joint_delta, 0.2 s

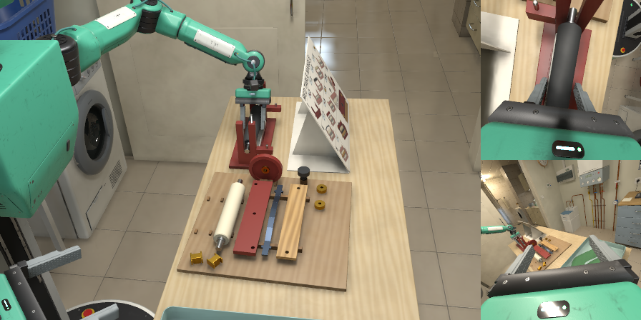R joints -5 47 51 125 -68 74 -20, 430 -426 446, 69 71 -16, 70 -70 -11, 110. L joints 80 77 -106 81 -64 66 -97, 515 551 72, -1 -38 -93, -100 2 0, 54. Torso joints 708. Base. Camera 737 -846 984, -15 79 -60, 99 14 -7

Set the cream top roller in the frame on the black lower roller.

R500500501500500500500500 L524518515525486530524500 B500500500
